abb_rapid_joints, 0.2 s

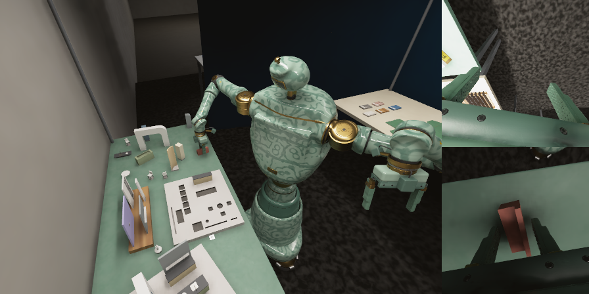R joints 86 115 -115 128 -129 70 -157, 197 -486 29, -1 0 -100, 41 91 0, 52. L joints 66 96 -20 125 164 -150 130, 313 453 367, 20 16 -97, -60 80 0, 110. Torso joints 325. Base. Camera 910 368 908, -57 -55 -62, -67 74 -5
T_ROB_R: MoveAbsJ [85.8,114.8,-115.5,128.3,-129.3,69.9,-156.8], vmax, fine, tool0;
T_ROB_R: g_MoveTo 51.7;
T_ROB_L: MoveAbsJ [65.5,96.4,-19.8,125.4,163.7,-150.2,130.1], vmax, fine, tool0;
T_ROB_L: g_MoveTo 110.0;
Set_torso [325.2];
Set_base [0.0,0.0,0.0];

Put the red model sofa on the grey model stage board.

T_ROB_R: MoveAbsJ [85.8,114.9,-115.4,128.6,-129.3,70.0,-156.8], vmax, fine, tool0;
T_ROB_R: g_MoveTo 11.7;
